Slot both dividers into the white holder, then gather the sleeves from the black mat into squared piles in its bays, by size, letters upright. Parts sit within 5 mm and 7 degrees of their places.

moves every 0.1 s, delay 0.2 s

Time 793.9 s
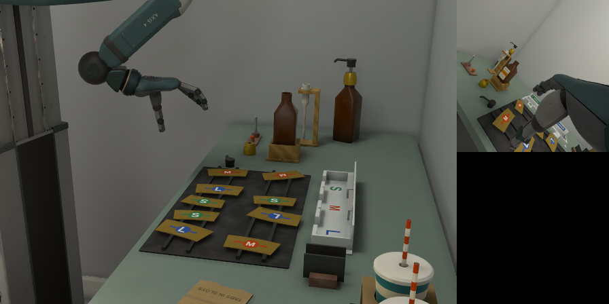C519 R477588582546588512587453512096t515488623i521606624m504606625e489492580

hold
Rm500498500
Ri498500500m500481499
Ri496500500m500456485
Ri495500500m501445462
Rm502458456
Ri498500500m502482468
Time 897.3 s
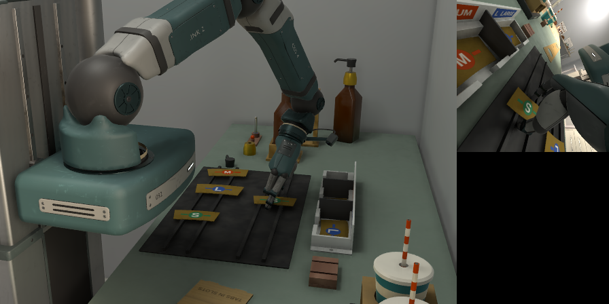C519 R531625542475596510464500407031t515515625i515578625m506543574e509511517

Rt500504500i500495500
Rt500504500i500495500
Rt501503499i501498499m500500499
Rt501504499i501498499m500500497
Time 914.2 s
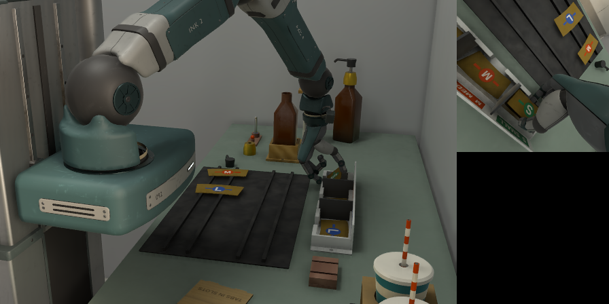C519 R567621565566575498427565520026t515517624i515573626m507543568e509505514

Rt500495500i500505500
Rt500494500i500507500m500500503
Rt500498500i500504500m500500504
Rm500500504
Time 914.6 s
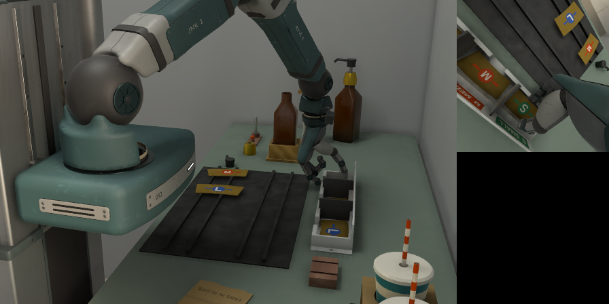C519 R567621565566575498427565520034t515512624i515579626m507543570e509505514

R500500500m500500503
Rt500501500
R499499500i501502499
R498499500
R498499500m500500501
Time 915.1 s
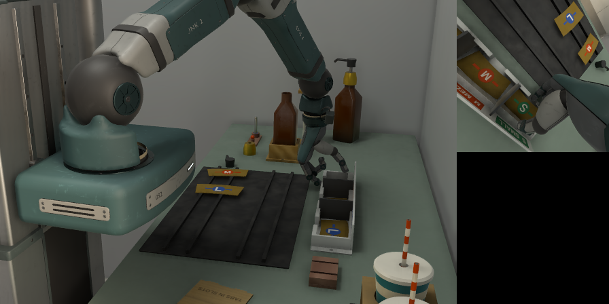C519 R567621565566575498427565520034t515513624i515579626m507543573e509505514

R499499500i500500501
hold
hold
R497497501500499500500
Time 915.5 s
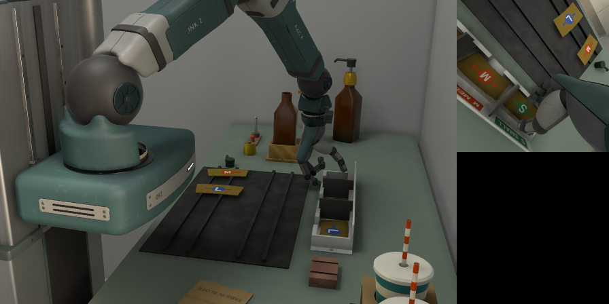C519 R567620565566575498427565520034t515513624i516581626m507543574e508505514

R495492501
R497482500
R498473500500502500500t500497500i500503499
R492467500500512502500
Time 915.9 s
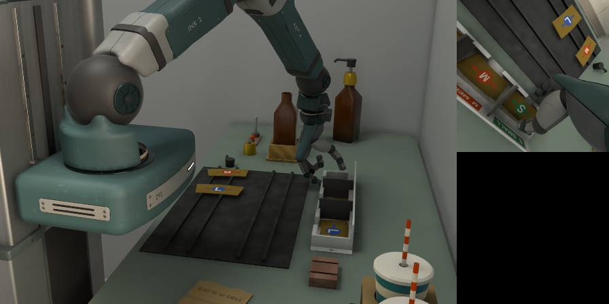C519 R565618565566575498427565519034t515513624i516581626m507543574e507502513

R483467500499524505500
R474478501497537507500
R468492502496545508500
R465501504495549507500
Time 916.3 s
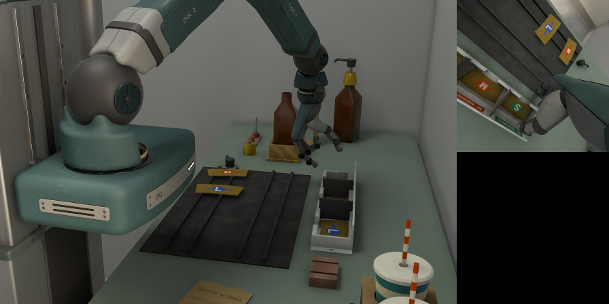C519 R558604565557579476433561542038t515511624i516583625m507543574e502496512

R465504505494549506500
R465505507493550504500
R465505509492550503500
R466505511491550501500
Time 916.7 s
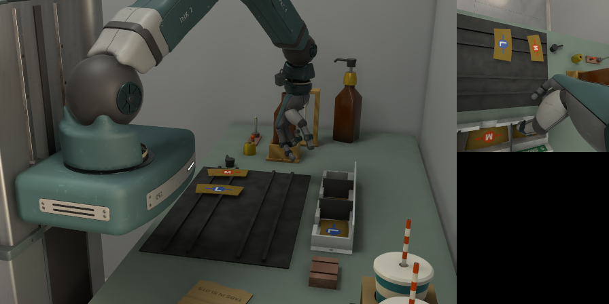C519 R544605565524579444465561571038t515511624i516584625m507543574e500499516

R468505511490549500500
R471505512489549498500
R472505514488549496500
R474505515488549495500
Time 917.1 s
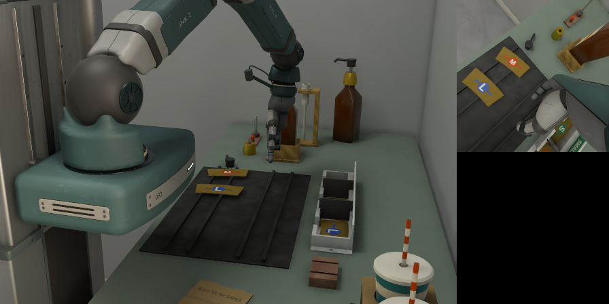C519 R527607569476570433518571568038t515511624i516584625m507543574e497503521

R477505515487548493500
R480504515486548492500
R482503514486547490500
R484503513485547488500
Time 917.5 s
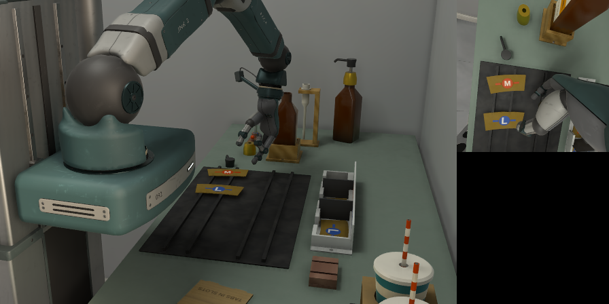C519 R513609578435562456563576516038t515511624i516584625m507543574e494508526

R486503512484546487500
R489503511484545485500
R491502509484545483500
R492502506484544482500
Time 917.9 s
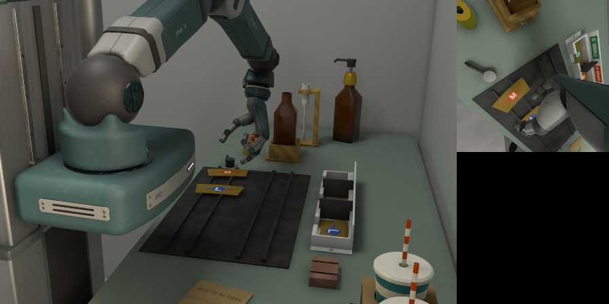C519 R508610584428568485567562460038t515511624i516584625m507543574e491512529

R493502505483543481500
R494503503483542479500
R495503501483541478500
R495505498483538478500
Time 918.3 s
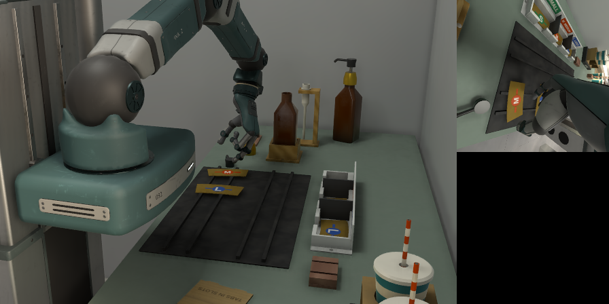C519 R505612588453588509532527409038t515511624i516584625m507543574e488517533

R496508497485534479500
R497514497488526483500
R498517498492517488500
R499512498496508494500
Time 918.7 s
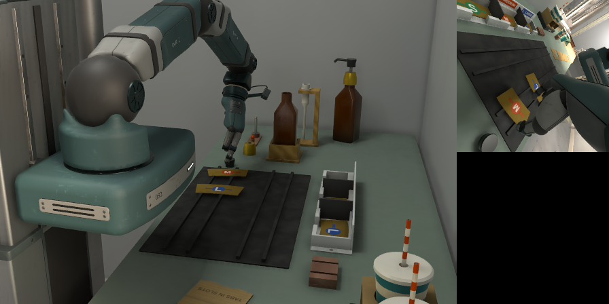C519 R504615587483598506491504400038t515511624i516584625m507543574e485526537

hold
hold
R501500500500500500500
hold
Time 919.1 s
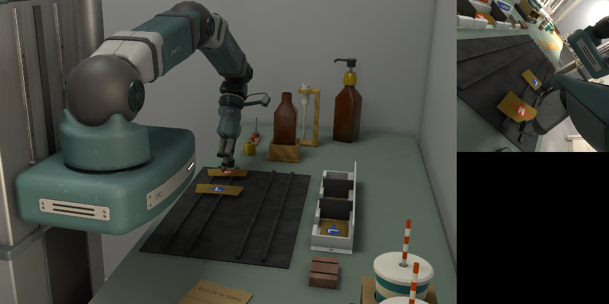C519 R504619586490600502480500402038t515511624i516584625m507543574e485529537

R500500500
hold
R501505500
R502511500
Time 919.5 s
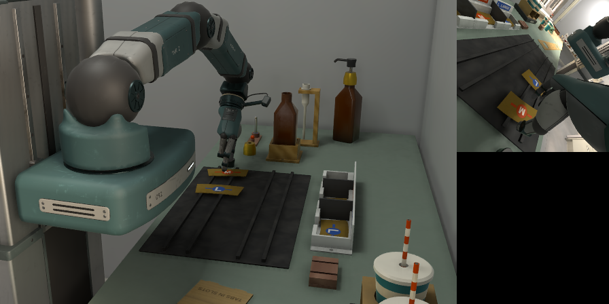C519 R504619586491600502480500402038t515511624i516584625m507543574e485530538

R501512500
R500510500
R500508499
R500505500
